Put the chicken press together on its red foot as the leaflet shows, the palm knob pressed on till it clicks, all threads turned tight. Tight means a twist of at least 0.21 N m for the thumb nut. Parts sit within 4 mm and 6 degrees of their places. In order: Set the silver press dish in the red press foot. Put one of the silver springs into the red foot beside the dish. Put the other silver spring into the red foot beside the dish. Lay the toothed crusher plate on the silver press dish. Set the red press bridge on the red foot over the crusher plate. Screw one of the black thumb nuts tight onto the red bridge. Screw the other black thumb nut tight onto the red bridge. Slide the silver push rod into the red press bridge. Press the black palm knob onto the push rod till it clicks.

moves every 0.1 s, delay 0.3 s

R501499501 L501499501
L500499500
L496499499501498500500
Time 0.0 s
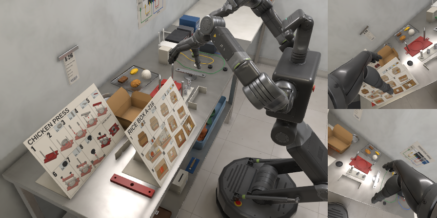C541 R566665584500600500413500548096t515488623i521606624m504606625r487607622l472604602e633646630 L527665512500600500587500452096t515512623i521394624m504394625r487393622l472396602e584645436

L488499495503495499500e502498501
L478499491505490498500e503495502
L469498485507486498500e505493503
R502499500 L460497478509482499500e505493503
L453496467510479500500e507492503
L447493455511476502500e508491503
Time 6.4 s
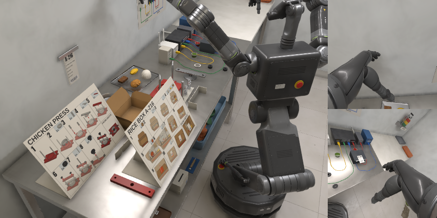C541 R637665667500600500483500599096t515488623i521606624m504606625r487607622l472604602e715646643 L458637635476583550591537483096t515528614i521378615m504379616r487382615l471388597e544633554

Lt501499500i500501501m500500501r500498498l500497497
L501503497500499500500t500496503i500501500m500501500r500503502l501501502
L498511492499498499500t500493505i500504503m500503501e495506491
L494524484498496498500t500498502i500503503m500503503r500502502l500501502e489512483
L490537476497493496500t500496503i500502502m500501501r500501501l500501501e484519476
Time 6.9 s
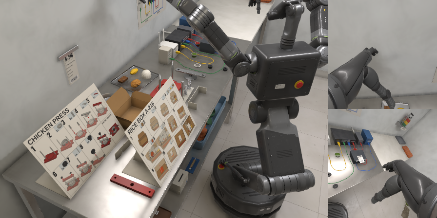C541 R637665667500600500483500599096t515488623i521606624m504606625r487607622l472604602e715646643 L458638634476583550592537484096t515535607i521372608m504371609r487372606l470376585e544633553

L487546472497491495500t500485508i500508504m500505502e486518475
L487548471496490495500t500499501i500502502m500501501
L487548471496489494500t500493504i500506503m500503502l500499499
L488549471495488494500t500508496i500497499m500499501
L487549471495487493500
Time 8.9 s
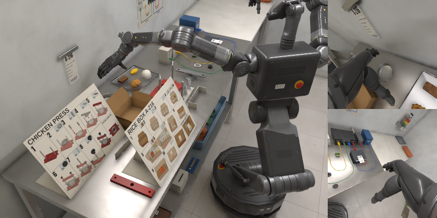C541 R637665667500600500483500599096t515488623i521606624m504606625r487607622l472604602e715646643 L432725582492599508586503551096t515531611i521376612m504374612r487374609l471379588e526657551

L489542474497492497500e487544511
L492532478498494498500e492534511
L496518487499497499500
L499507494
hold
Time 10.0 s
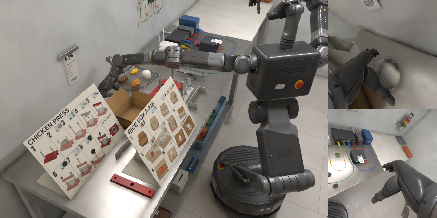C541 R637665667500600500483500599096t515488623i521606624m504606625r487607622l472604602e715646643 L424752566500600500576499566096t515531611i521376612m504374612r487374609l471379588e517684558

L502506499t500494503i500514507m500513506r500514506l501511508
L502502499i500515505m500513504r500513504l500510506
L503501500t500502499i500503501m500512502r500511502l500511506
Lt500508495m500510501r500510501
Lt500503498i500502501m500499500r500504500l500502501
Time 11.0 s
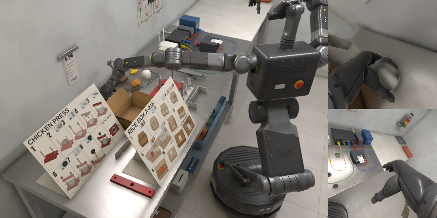C541 R637665667500600500483500599096t515488623i521606624m504606625r487607622l472604602e715646643 L425758566499600499575501566096t515527615i521395625m504400625r488403622l472403606e517686558

Li500506502
L502496499500501500500
L502487499
L503473505500504500500
L504458513500508500500
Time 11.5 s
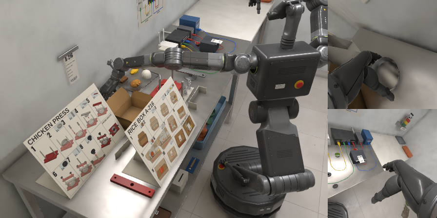C541 R637665667500600500483500599096t515488623i521606624m504606625r487607622l472604602e715646643 L425757566500600500575500566096t515524616i521395624m504400626r488403622l472402606e517686558

L507448522500511500500t500496502
L510446526499511500500t499497501m500501500
L513449529500511500500t499510496i500497499m500502500r500502500l500494497e509467503
L510466521500508500500t500508496i500503499m500504500r500505500l500498499
Lt500501500i500507499m500505499l500503501
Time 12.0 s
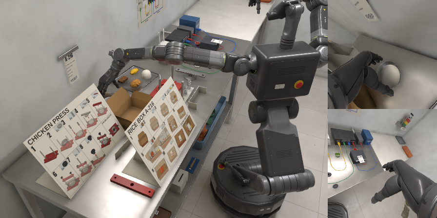C541 R637665667500600500483500599096t515488623i521606624m504606625r487607622l472604602e715646643 L426742572500600500582500558096t516515620i521401626m504400626r488403622l472402606e518677556

L502498501i500508500m500505500
Li500502499m500504500
Li500501500l500501501
Ll500503502
Lt500499501m500501500
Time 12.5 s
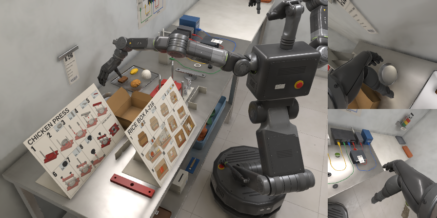C541 R637665667500600500483500599096t515488623i521606624m504606625r487607622l472604602e715647643 L429731578500600500586500550096t515518620i521408626m504406625r488407622l472403606e521668556

Lt500497502
Lt500495503
Lt500491503
Lt500487503
hold
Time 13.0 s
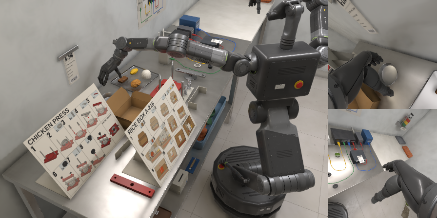C541 R637665667500600500483500599096t515488623i521606624m504606625r487607622l472604602e715647643 L429731578500600500586500551093t515516622i521408626m504408625r488407622l472406608e521668556

Lt500494500
Lt500497500
Lt500497500
L502500499t500504500i500493500m500493500r500493500l500494497
L501506496500498500500t500510499i500490500m500487500r500488500l500492496
L500514491500496500500t500515496i500484496m500483498r500486498l500485492
L498525485500492500500t500517493i500484493m500483494r500485495l499483489
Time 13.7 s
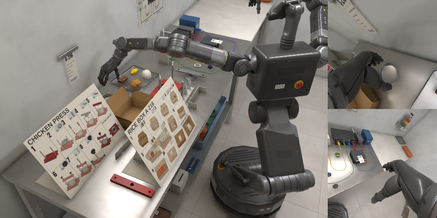C541 R637665667500600500483500599096t515488623i521606624m504606625r487607622l472604602e715647643 L429731578500600500586500551078t515500625i521408626m504408625r488407622l472406608e521668556

L497533482500489500500t500516492i500484491m500484492r500485492l499482486
L497537480500489500500t499517490i500483490m500486491r500484491
L498534481500491500500t499510493i500486490m500489492r500488492l499492493
L499525484500494500500t500506495i500491492
L501515489500496501500i500496494l499496496
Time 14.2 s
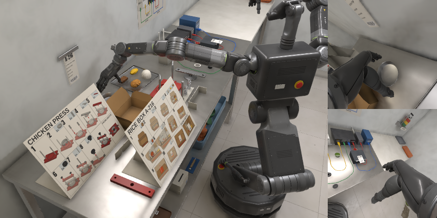C541 R637665667500600500483500599096t515488623i521606624m504606625r487607622l472604602e715647643 L428740574500600500581500558096t515521619i521389622m504385620r487387617l472390598e519673556

L502506495i500498497r500499499l499496496
Ll499496496
L502499500500500500500l499496496
hold
hold
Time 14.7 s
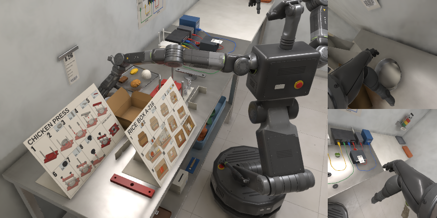C541 R637665667500600500483500599096t515488623i521606624m504606625r487607622l472604602e715647643 L426752567500600500575500566096t515532611i521375611m504374612r487375609l471382592e517681556

L502504500t500499501i500501501m500502501r500501501l501502502
L503510500t500495504i500505504m500505504r500505504l501505505
L503514500
L503512500i500505504m500504504r500505504l501504504
L502507499t500498501i500505504m500505504r500505504l500504504
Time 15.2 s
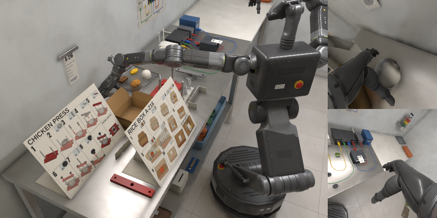C541 R637665667500600500483500599096t515488623i521606624m504606625r487607622l472604602e715647643 L426752568500600500575500566096t515532611i521375611m504375612r487375609l471379588e517682556

L502502499i500505503m500505503l500503503e500502502
Lt500498501r500503502e500500503
L502499500t500497502
Lt500497502
Lt500494502i500504502m500502501
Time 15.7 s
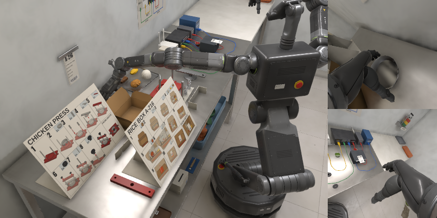C541 R637665667500600500483500599096t515488623i521606624m504606625r487607622l472604602e715647643 L427758568500600500575500566096t515526615i521383618m504383619r487382615l472386595e517685557

Lt500499500i501500500m500500501
Lt500496501i500501500m500501500
Lt500502500i500498499m500499500
Lt500497503i500503503m500505504r500506504l500505504
L502497499t500492505i500508505m500511505r500511506l500510507
Lt500489505i500511506m500513504r500512505l500510507
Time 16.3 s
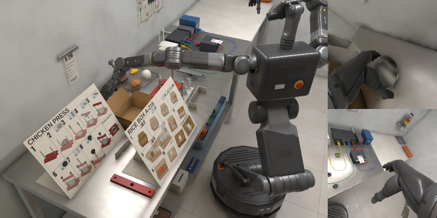C541 R637665667500600500483500599096t515488623i521606624m504606625r487607622l472604602e715647643 L426758568500600500575500566096t515520618i521386619m504385620r488384616l472387596e517685557

Lt500493502i500513504m500513502r500513502l501510506
L503499500t500499500i500501500m500510501r500512500l501508504
L503499500t500492503i500504502m500501501r500503500l500503501
Lt500485505i500503501
Lt500484505i500505502l500498499
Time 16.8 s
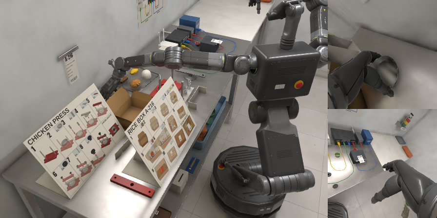C541 R637665667500600500483500599096t515488623i521606624m504606625r487607622l472604602e715647643 L426757568500600500575500566096t515517621i521390623m504397625r488397622l472398603e517685557

L502500499t500484505i500508503m500503500
Li500509503m500505500r500503500
Lt500485504i499511504m500506500
Lt501482505
Lt500480505i499511504r500501500
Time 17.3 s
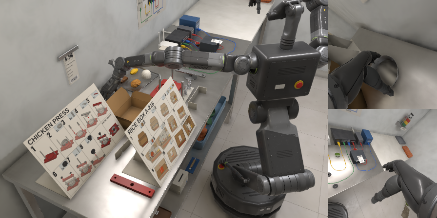C541 R637665667500600500483500599096t515488623i521606624m504606625r487607622l472604602e715647643 L427757568500600500575500566096t515516622i521389622m504396625r487400622l472400605e517685557

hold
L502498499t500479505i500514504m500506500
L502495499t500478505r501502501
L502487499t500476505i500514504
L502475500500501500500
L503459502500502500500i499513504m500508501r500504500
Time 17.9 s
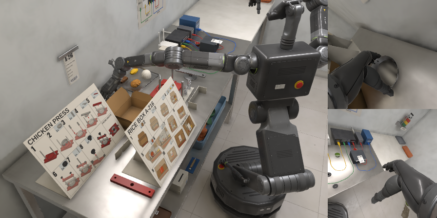C541 R637665667500600500483500599096t515488623i521606624m504606625r487607622l472604602e715647643 L426757568500600500575500566096t515516622i521390623m504397625r487401621l472401605e517685557

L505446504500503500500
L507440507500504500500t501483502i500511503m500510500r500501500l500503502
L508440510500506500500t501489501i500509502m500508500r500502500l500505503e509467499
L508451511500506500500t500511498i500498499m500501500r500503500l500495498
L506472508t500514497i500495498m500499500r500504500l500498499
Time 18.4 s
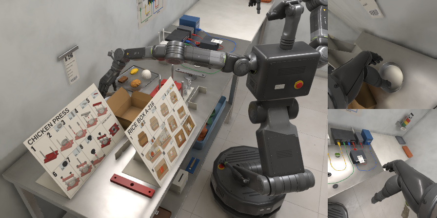C541 R637665667500600500483500599096t515488623i521606624m504606625r487607622l472604602e715647643 L427739569500600500577500563071t515491627i521405627m504405626r488404622l472401605e519673555

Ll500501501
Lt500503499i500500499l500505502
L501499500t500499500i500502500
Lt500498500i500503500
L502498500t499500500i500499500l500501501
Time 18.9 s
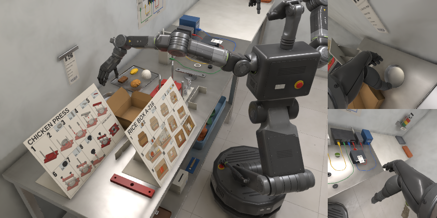C541 R637665667500600500483500599096t515488623i521606624m504606625r487607622l472604602e715647643 L429727572500600500581500559079t515500625i521404626m504408625r488408622l472405607e522666555

L502503499t500505499i500494498m500496499r500496499l500496499
L501511498500499500500t498516497i500484495m500484496r500485497l499486493
L500523496500497500500t501524492i500478491m500478494r500479494l499479486
L499534495500496500500t501522491i500480491m500477492r500477492l500483488
L499541494500495500500t500514492m500485493r500484493
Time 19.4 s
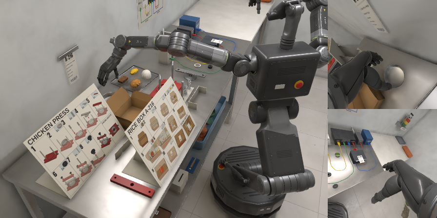C541 R637665667500600500483500599096t515488623i521606624m504606625r487607622l472604602e715647643 L429727572500600500581500559083t515501624i521402625m504405625r488405621l472404606e522666555

L500543493500495500500t497506496m500492496
L501536493500496501500t500502498
L502526495500498501500t501501499l499496497
L503514498e498507503
L503505499500499500500l499496497
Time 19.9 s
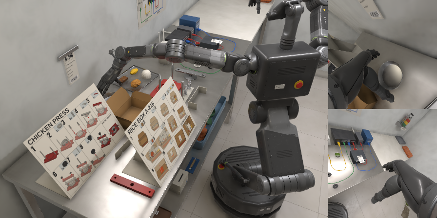C541 R637665667500600500483500599096t515488623i521606624m504606625r487607622l472604602e715647643 L428745570500600500576500565096t514527615i521379615m504379616r488379612l473388596e519674556

L502499499l499497497
hold
hold
L502506500t500497502i500505503m500504503r500504503l500503503
L502513500t500495503i500506504m500505503r500505504
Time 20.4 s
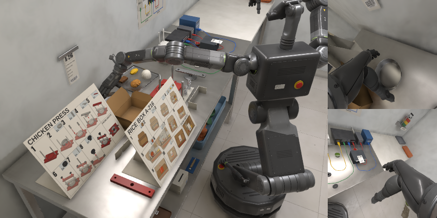C541 R637665667500600500483500599096t515488623i521606624m504606625r487607622l472604602e715647643 L428750569500600500575500566096t515526614i521379615m504378616r488378612l472383592e518678556

L502515500i500506504m500505504r500506504l500504504
L501511499m500504503l500504503
L502506499
L502503499500501500500t500499501
L502500500i500501501
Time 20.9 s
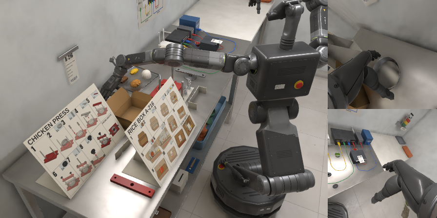C541 R637665667500600500483500599096t515488623i521606624m504606625r487607622l472604602e715647643 L428755569500600500575500566096t515522617i521385619m504383619r488384616l472386595e518680556

Lt500495502i500504502m500503501
L502499500t500501500i501500500m500501500
Lt500501500i500499499m500499500
hold
Lm500499500
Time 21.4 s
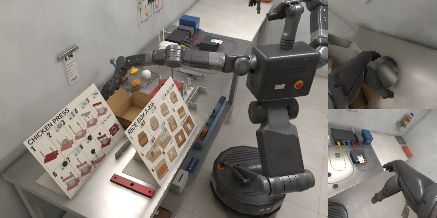C541 R637665667500600500483500599096t515488623i521606624m504606625r487607622l472604602e715647643 L428757569500600500576500565096t515518619i521388621m504387621r488385617l472389597e517682556

hold
Lt500493503i500505503m500507503r500506503l500506505
Lt500488505i500510505m500512504r500511505l501510507
Lt500488505i500511505m500512503r500512504l501510507
Lt500501500i500502501m500510502r500510502l501509505
Lt500497500i500503501m500498500r500503501l500501501
Lt500488503i500506503m500499501
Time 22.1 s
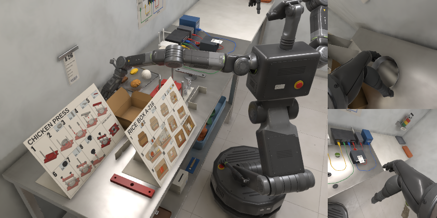C541 R637665667500600500483500599096t515488623i521606624m504606625r487607622l472604602e715647643 L428757569500600500576500565096t515515621i521391622m504394624r488393620l472396602e517682556

Lt500479504i500510503m500500501
Lt500479505i500512504m500505501
Li500514504
hold
Lt501482503
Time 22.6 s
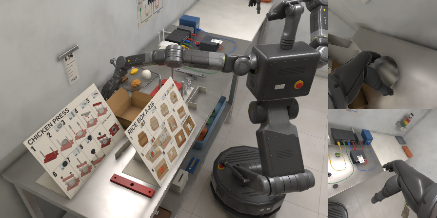C541 R637665667500600500483500599096t515488623i521606624m504606625r487607622l472604602e715647643 L428757569500600500576500565096t515512622i521391623m504394625r488397622l472400604e517682556

Li499513504
L502498499
L502496499
L501494499i499516505m500506501r500501500
L501493500
L502491500t499484503m500508501r500503500
L502491500
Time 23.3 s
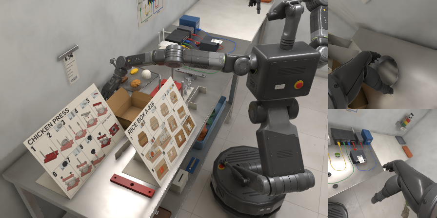C541 R637665667500600500483500599096t515488623i521606624m504606625r487607622l472604602e715647643 L428756569500600500576500565096t516511623i521389622m504393625r488397622l472400604e517682556

hold
L502496499
Lm501506501
hold
hold
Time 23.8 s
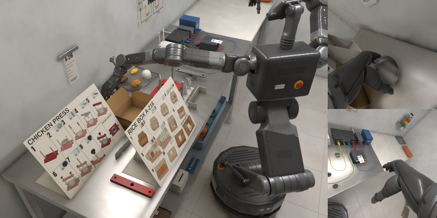C541 R637665667500600500483500599096t515488623i521606624m504606625r487607622l472604602e715647643 L428754569500600500576500565096t516513623i521390622m504394625r488398622l472400604e518680556

L503489501500501500500
L504478504500502500500
L509465512500505500500t498482503
L515458520500508500500
L523456529500511500500e513459499
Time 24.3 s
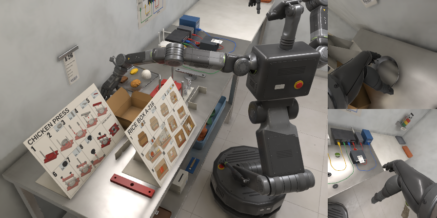C541 R637665667500600500483500599096t515488623i521606624m504606625r487607622l472604602e715647643 L428752569500600500576500565096t516513623i521390622m504394625r488399622l472400604e518679556

L529459534500511500500e516459501
L534465536500512500500e517461501
L538471536500512500500
L543476535500512500500
L547480533500512500500
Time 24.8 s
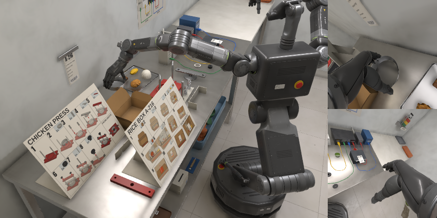C541 R637665667500600500483500599096t515488623i521606624m504606625r487607622l472604602e715647643 L437734581500600500585500553096t515512623i521390622m504394625r488398622l472400604e523663555

L551485529500513499500
L554490525500514499500e522472493
L557496519500514499500t499484503r501502501e519478486
L558501513500513499500e512491473
L559507507501513499500e506501464
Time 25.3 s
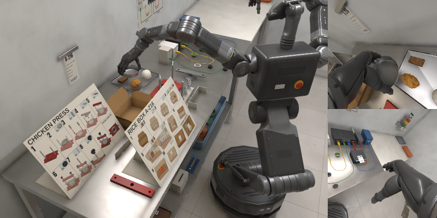C541 R637665667500600500483500599096t515488623i521606624m504606625r487607622l472604602e715647643 L458725596500600499594501535096t515512623i521390622m504394625r488398622l472400604e533646554

L557512501501514499500e503507462
L556517495500514500500e505504468
L554521490500513500500e503508470
L551527486500513500500e502511472
L546531484500513499500e500512477
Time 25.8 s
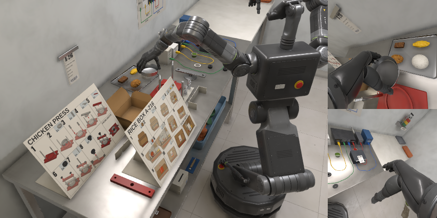C541 R637665667500600500483500599096t515488623i521606624m504606625r487607622l472604602e715647643 L485728601500600500599500513096t515513622i521390622m504394625r488398622l472400604e539641542

L536535486500512499500
L525533489500510499500
L513525494500506499500
L505515497
L501506500
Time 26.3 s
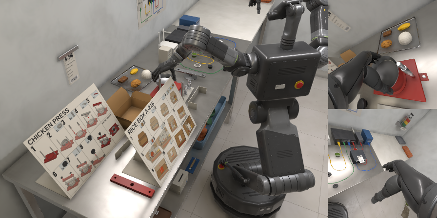C541 R637665667500600500483500599096t515488623i521606624m504606625r487607622l472604602e715646643 L506742594499600500600501493096t515513622i521390623m504394626r488398622l472400604e540645530

hold
hold
hold
hold
Lt500484503i499516505
L500499500
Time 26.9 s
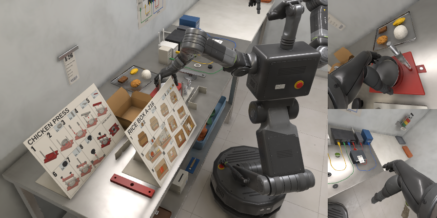C541 R637665667500600500483500599096t515488623i521606624m504606625r487607622l472604602e715646643 L508748593500600500599500489096t515513622i521390623m504394626r488398622l472400604e537649530

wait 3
L500499500
L500502501
L500504501
L500505501
L500505500
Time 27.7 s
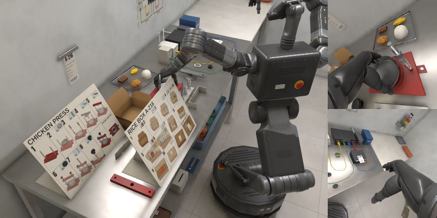C541 R637665667500600500483500599096t515488623i521606624m504606625r487607622l472604602e715646643 L507749593500600500599500489096t515513622i521390623m504394626r488399622l472400604e537649530

L501505500
L501505500
L501505501
L501504500
L501503500
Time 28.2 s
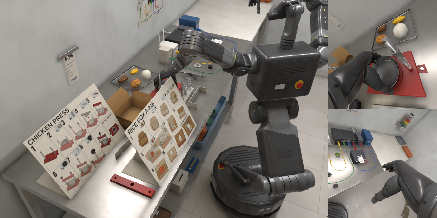C541 R637665667500600500483500599096t515488623i521606624m504606625r487607622l472604602e715646643 L507752593500600500599500489096t515513622i521390623m504394626r488399622l472400604e535651531

L501498500
hold
Lt500485503i498517505m500505500
hold
hold
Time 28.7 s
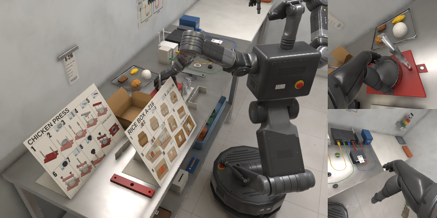C541 R637665667500600500483500599096t515488623i521606624m504606625r487607622l472604602e715646643 L507752593500600500599500489096t515513622i521390623m504394626r488399622l472400604e534652531

hold
Lt500492502i500508503m500502500r500501500l500499500
Lt500499500i501500500m501500500r500499500
Lt500501500i500499500m500499500
L501499500t500501500i500499499m500498500r500498500l500499499
Lt500501500i499497498m500498499r500497500l500498499
Lt500501499m500497498r500497500
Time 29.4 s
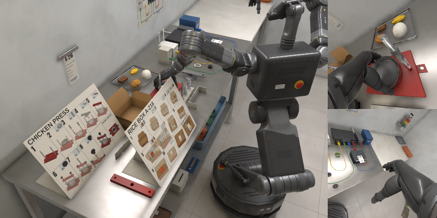C541 R637665667500600500483500599096t515488623i521606624m504606625r487607622l472604602e715646643 L507752593500600500599500489096t516515622i521389622m504394625r488398622l472399604e534652531

Lt500507496i500493495m500492495r500491496l500491494
Lt499511494i500492494m500489493r500488493l500488491
Lt497506496i501495496m500493495r500489494
Lt498502498i500500499m500497498l499493495
Lt500500499i500502501
